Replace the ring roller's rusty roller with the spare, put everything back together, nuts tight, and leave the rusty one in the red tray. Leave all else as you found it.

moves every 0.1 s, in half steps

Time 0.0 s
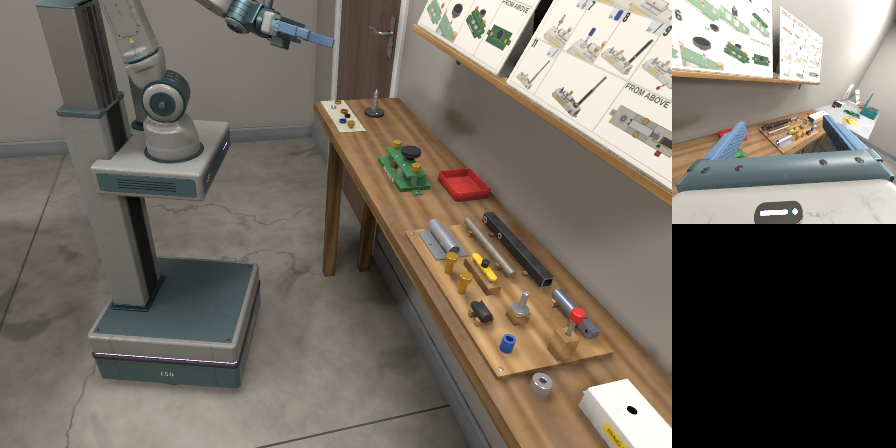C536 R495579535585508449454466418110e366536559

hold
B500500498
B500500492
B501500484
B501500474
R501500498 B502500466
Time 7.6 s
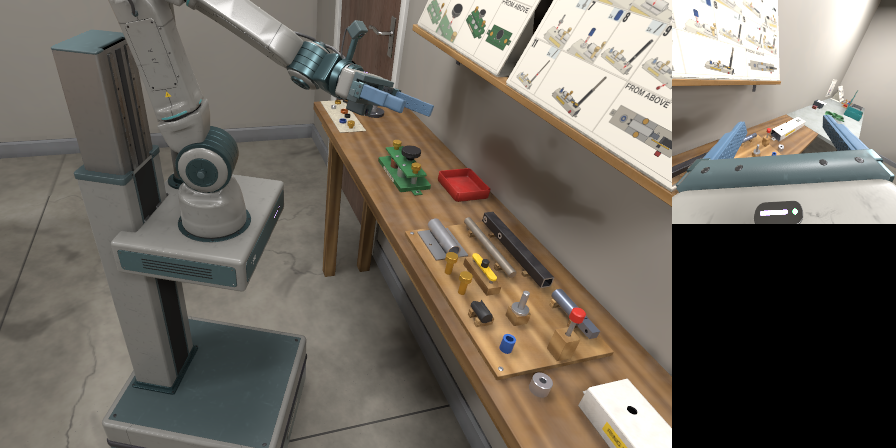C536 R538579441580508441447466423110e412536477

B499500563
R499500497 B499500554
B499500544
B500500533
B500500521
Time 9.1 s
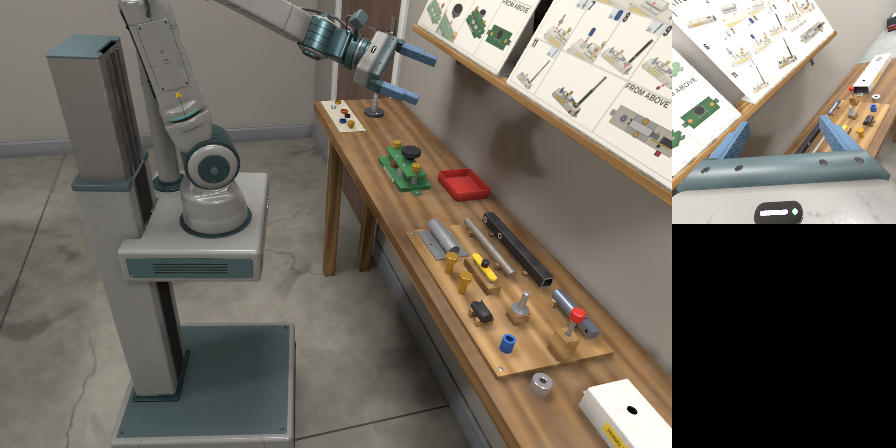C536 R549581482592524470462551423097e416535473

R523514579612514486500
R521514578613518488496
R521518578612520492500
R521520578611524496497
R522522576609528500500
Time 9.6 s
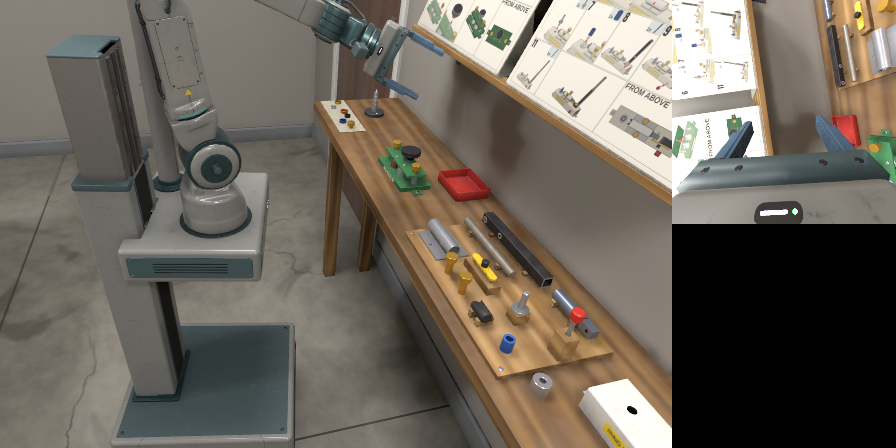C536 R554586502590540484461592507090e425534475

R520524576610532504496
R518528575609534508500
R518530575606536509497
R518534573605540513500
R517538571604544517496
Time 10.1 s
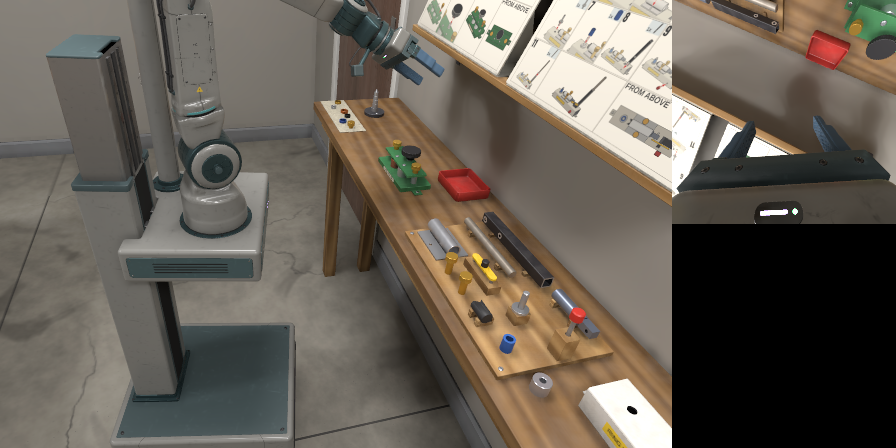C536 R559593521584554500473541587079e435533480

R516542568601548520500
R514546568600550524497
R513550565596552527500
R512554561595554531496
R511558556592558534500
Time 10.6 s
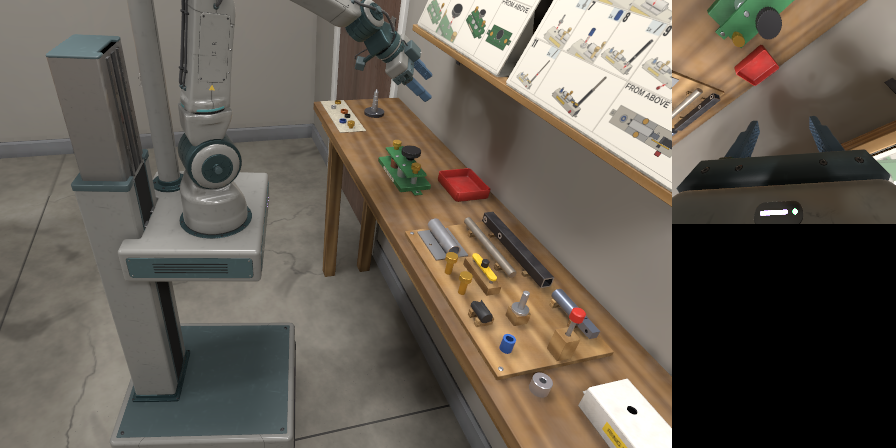C536 R563605537574566516518458589072e447533486

R510562554589560537500
R507566549586562540500
R505570544583562544500
R503572537579564547500
R502574534576566550500
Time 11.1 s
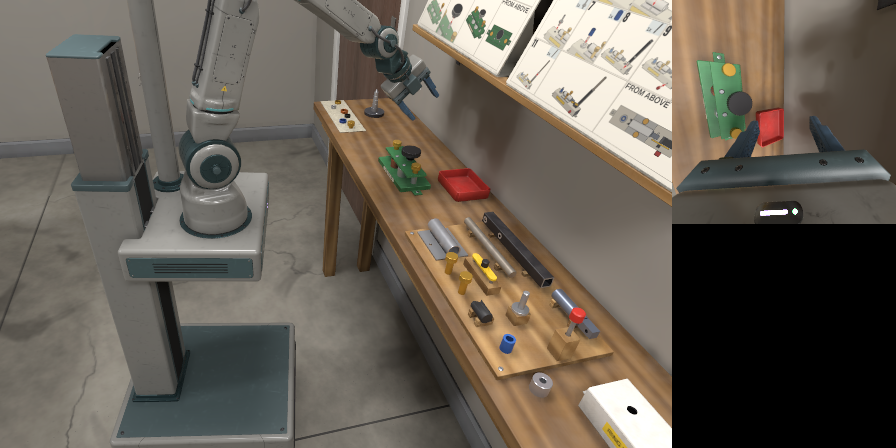C536 R565622548560574530573434518072e460536492

R502576528573568555500
R499576523570568556500
R496574518565568559500
R496568513557564556500
R497554510544552546500
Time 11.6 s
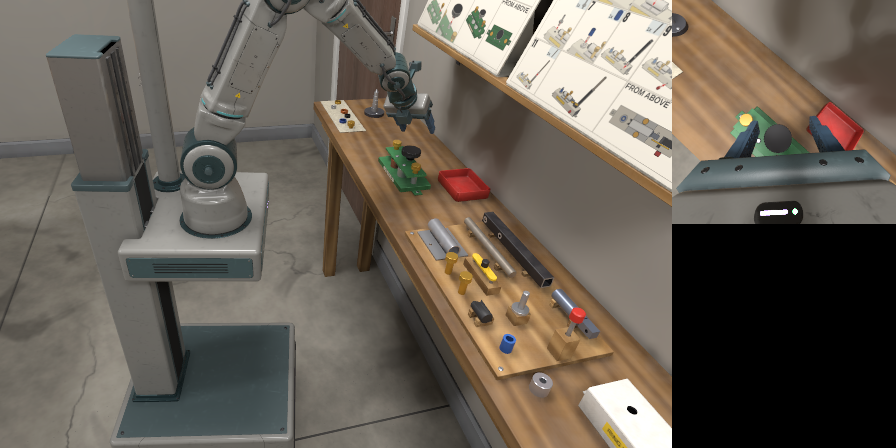C536 R565640552544579543582485444072e477541491

R497538503529536533500
R497520503515518518500
R499508502506506508500
R500502500
hold
hold
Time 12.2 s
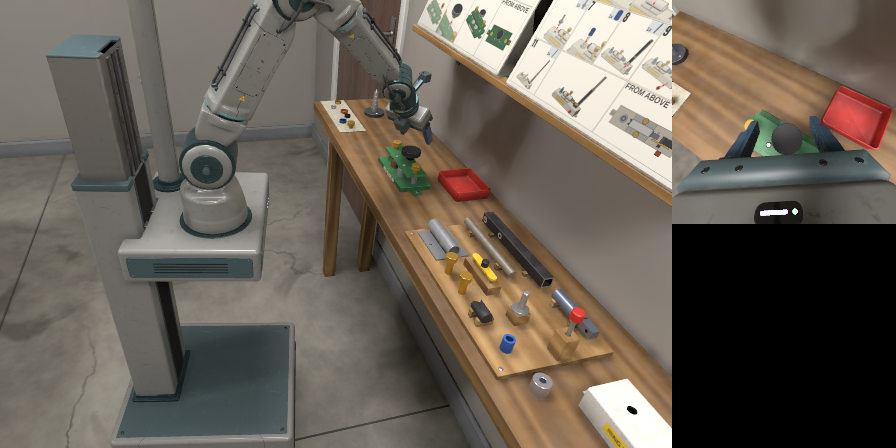C536 R564644553540579546575500434072e482544489

R494510492500502500500
R490524486
R490534486500502500500
R496538492
R498536499
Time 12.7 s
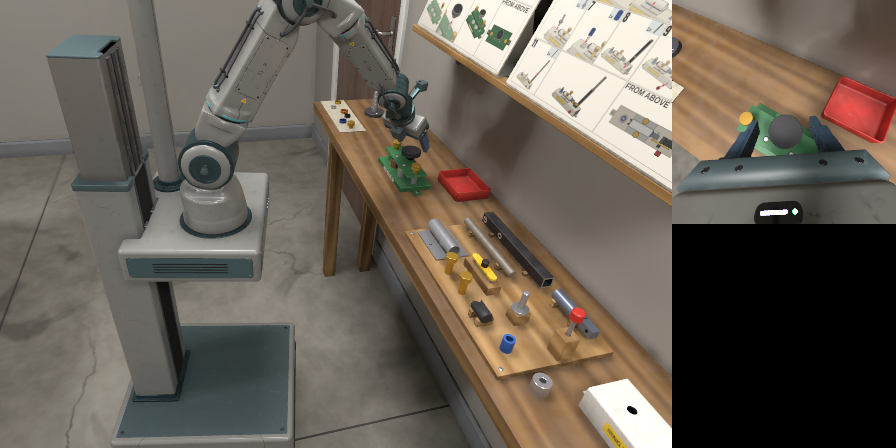C536 R563650550541579546574500433072e485545487

R500534500
R500528500
R500522500
R500512500
hold
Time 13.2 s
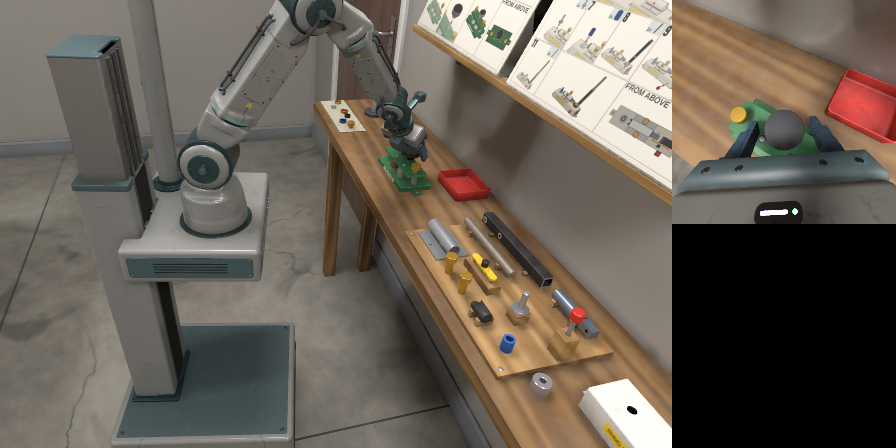C536 R563657550541579546574500433072e490548485

hold
R501500498
R501500498500502500470
hold
hold
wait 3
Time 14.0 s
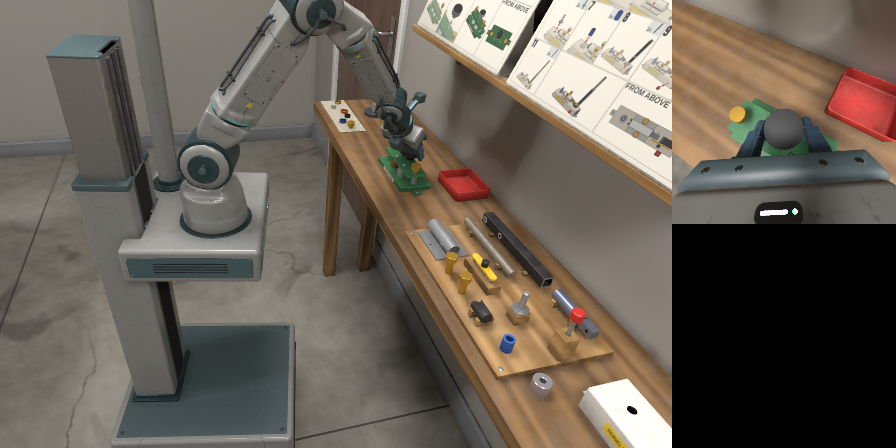C536 R563657550541579545574500433052e490548485

R500488500
R499476502
R496466507500498500500
R493464517
R480468542498496499500
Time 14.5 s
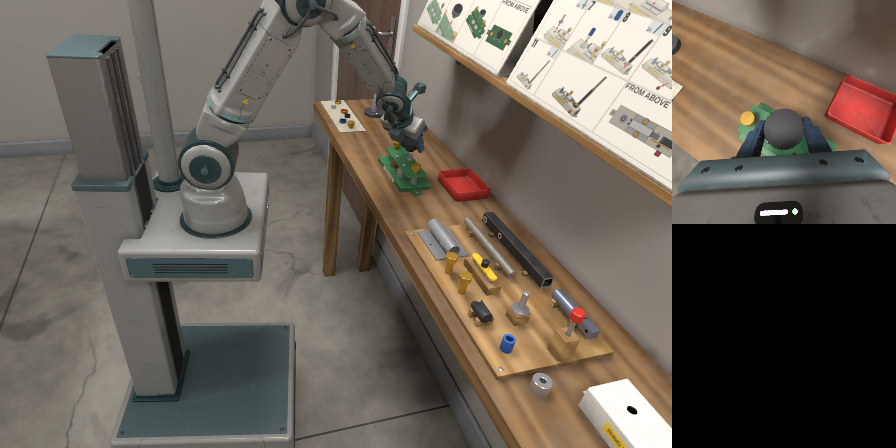C536 R562651552541579546574500433052e485545487

R469476570498494499500
R458490590500492500500
R457500593500492500500
R457508595501494498500
R456514597501494498500
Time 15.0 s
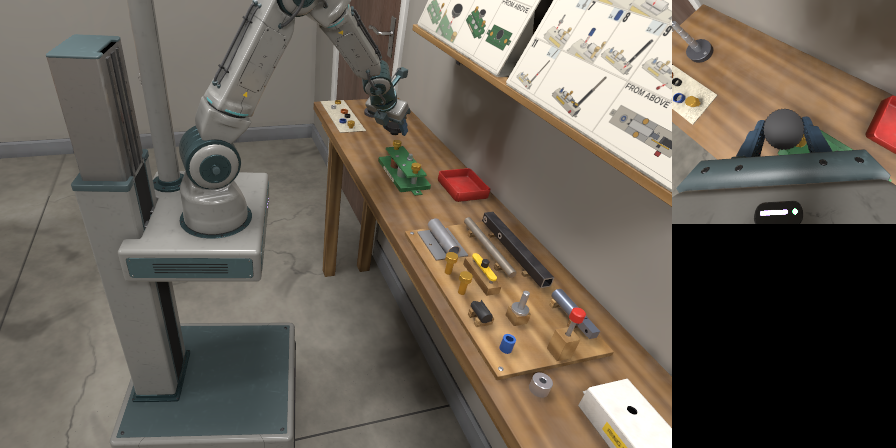C536 R552649575538579548578500438052e480545502

R457526593500492500500
R460538586500492500500
R465554575500492500500
R471566558500494500500
R485558533500496500500
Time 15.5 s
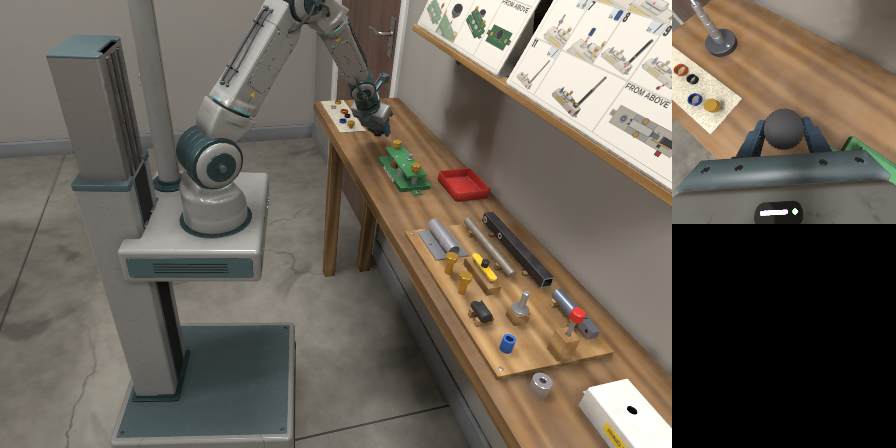C536 R543662594535579550582500443052e483551516

R494540513
R499518502502498501500
hold
R501500498
hold
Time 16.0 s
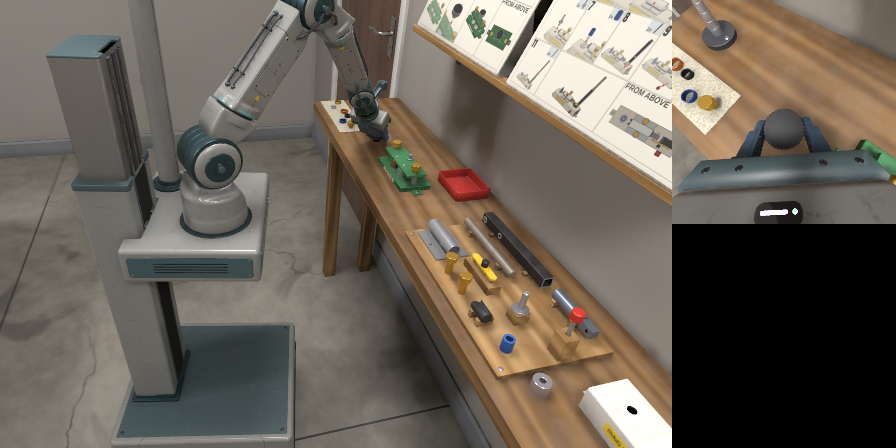C536 R543665595534579551583500444052e488555516

hold
hold
R500510500
R500518500
R500524500
R501520498
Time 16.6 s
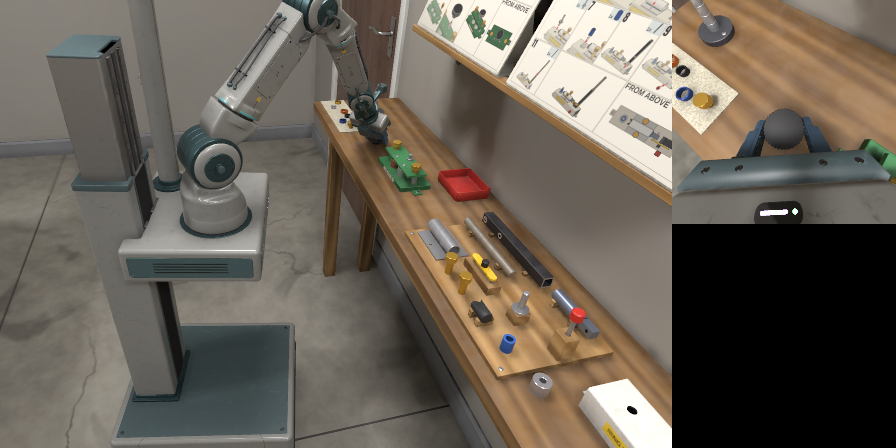C536 R543668595534579551583500444052e490556517

R500512500
R500506500498500499518
R500504500
R500502500500500500500
hold
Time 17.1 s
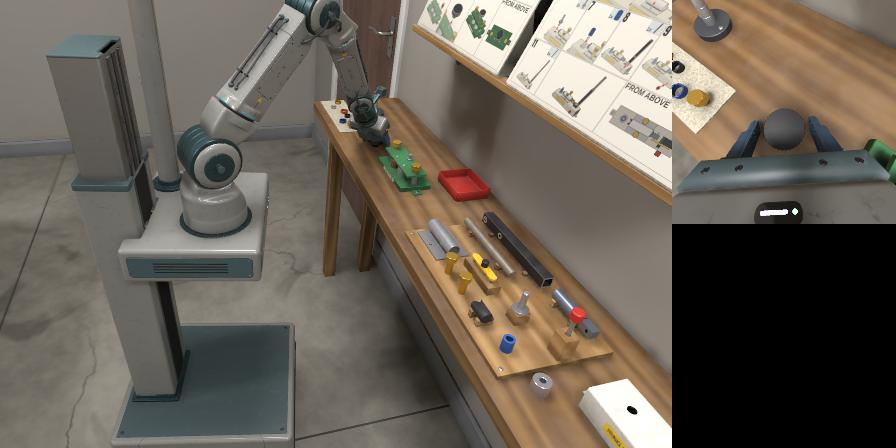C536 R543670595534579550583500444070e491557517

hold
hold
R500484500
R501470498500500500495
R499454496494504506500
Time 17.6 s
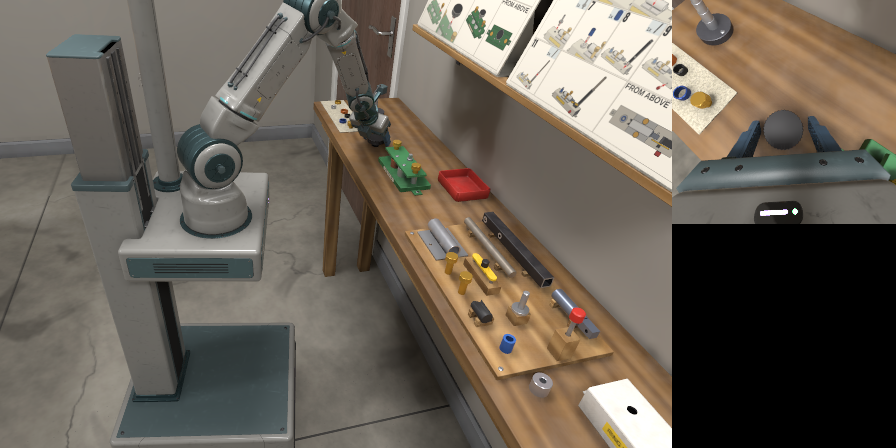C536 R543668595534579550583500444065e489556517

R501448492489508515492e414470544
R504438482482514522500e411476549
R512442462477518526492e430486540
R522452446474520527500
R525464437472522527492
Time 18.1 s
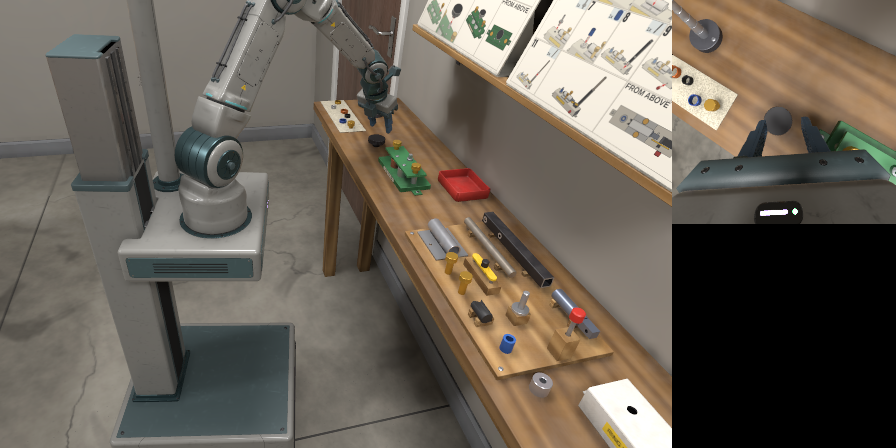C536 R545654588523591535575506434049e472551526

R529476430470522526500
R530484428470522526500
R530494426470522526500
R530498428472522522500
R522506444475518517500
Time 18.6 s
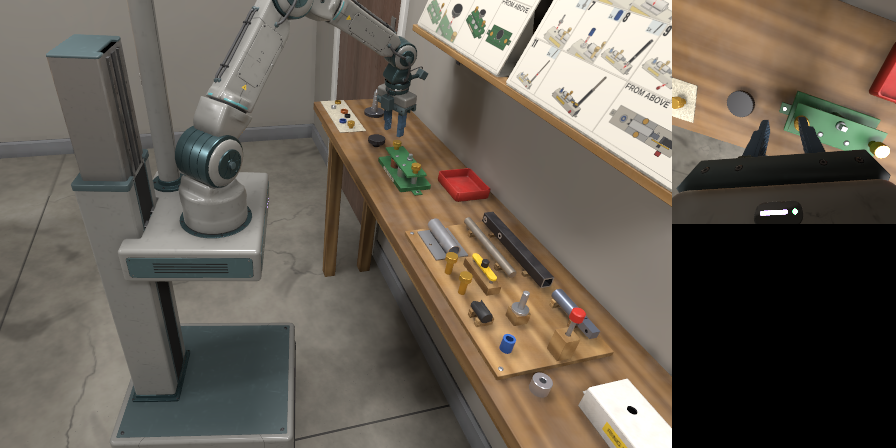C536 R552651570506599509560503420041e476556530

R514512464481512513500
R508512482489506507500
hold
hold
hold
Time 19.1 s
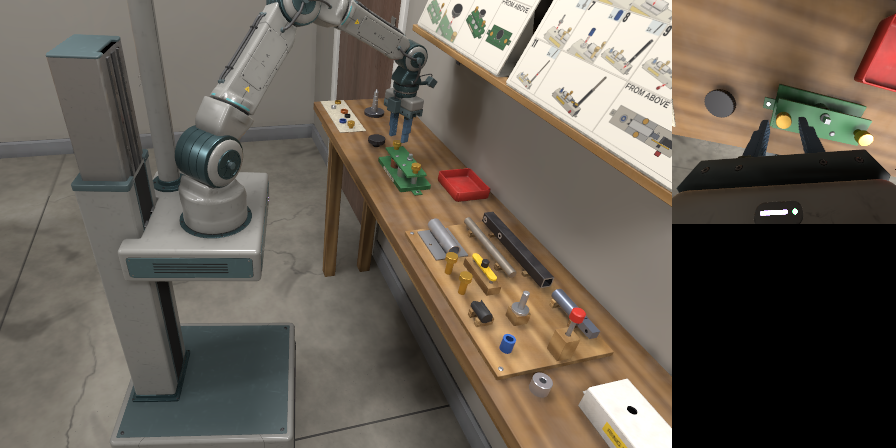C536 R554653565500600500555500417041e479559533

hold
R499512497
R499522496
R499528496
R500524500
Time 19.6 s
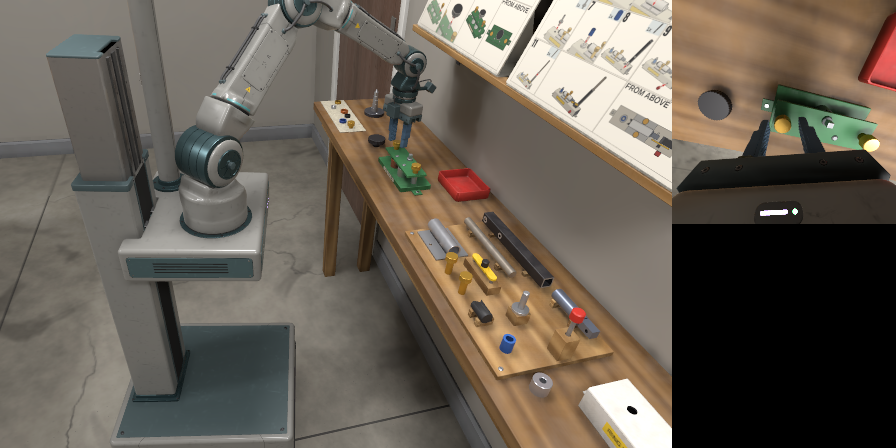C536 R554657565500600500555500417041e480560534

R500516500
R500508500
hold
R500500500500500500473
hold
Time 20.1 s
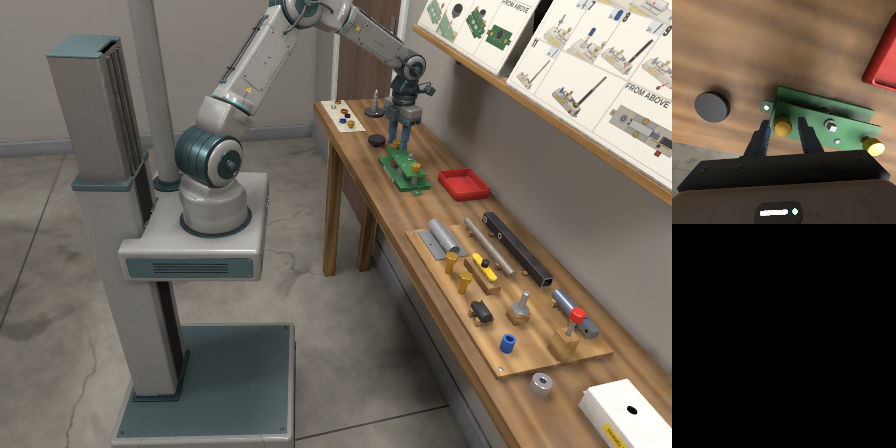C536 R554658565500600500555500417025e480561534

hold
hold
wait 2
R501500498500454500500
R501500498500408500500
R501500498499382502500
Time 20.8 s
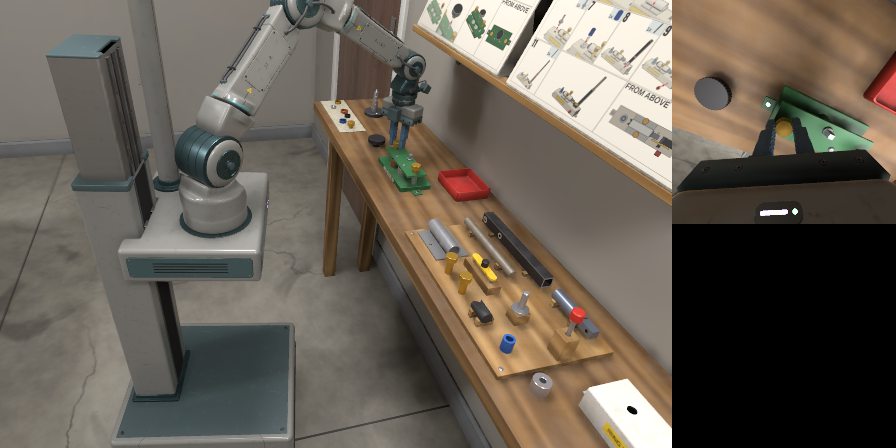C536 R554658565500600500577500437024e482560532

R501500498499380502500
R501500498499380502500
R501500498501380503500
R501500498501380503500
R501500498499378502500
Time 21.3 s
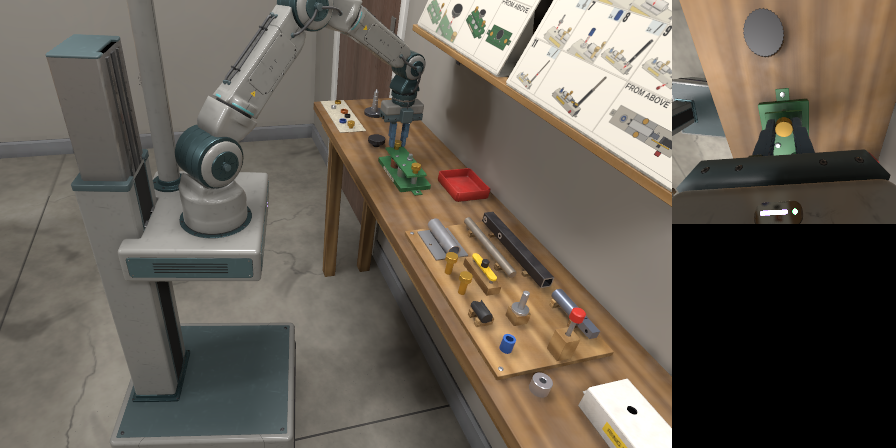C536 R554658565501600500594499535024e486559525

R501500498499378502500
R501500498499380502500
R501500498499380504500
R501500496499380504500
R501500496499380504500
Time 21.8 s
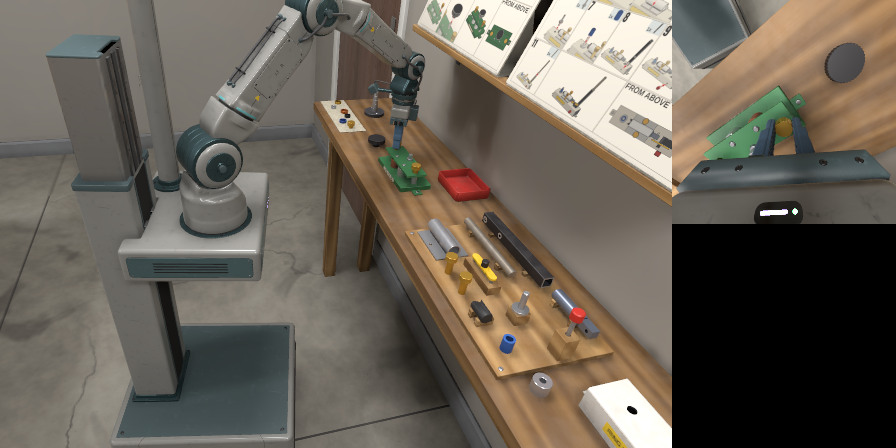C536 R554658565501600500516500599024e491558518

R503500497499380502500
R503500497499380502500
R503502497499380502500
R503502497499380502500
R503502497499380502500
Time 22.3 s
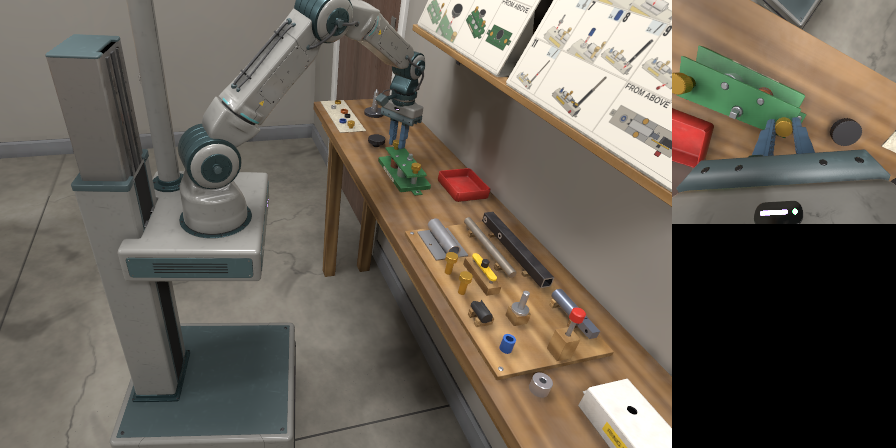C536 R553658565500600500423500564024e496559512

R503502497499380502500
R503502497499380502500
R503502497499380502500
R503502497499380502500
R503502497499380504500e529518467
